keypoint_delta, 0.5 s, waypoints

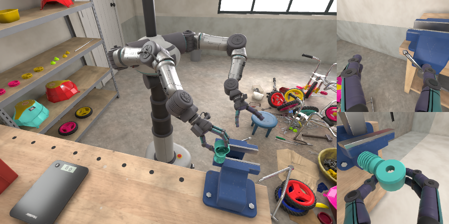R 132 411 314, 67 55 -50, 60 -80 -9, 35, tips 0 -26 96, 8 21 96, -8 20 96. L 298 493 493, 24 35 -91, -97 18 -18, 83, tips 0 50 96, 8 -49 97, -8 -49 97. Camera 622, -3 66 75, 100 4 0

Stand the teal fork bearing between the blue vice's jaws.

R566494533513489502495513506t500509498i500494499m500494499 L500500500
